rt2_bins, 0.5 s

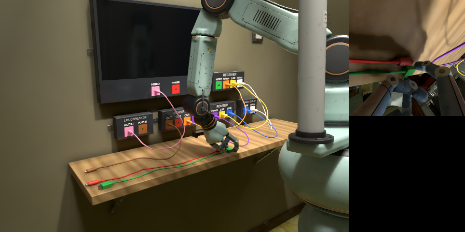R 332 45 811, -1 -63 -78, -2 -78 63, 38, tips 0 28 102, 23 13 147, -23 13 147. Base. Camera -368 763 1171, 81 -54 -22, -56 -83 -1

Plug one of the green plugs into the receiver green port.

0 128 128 123 128 128 128 186 128 128 128 128 128 128 128 128 128 128 128 128
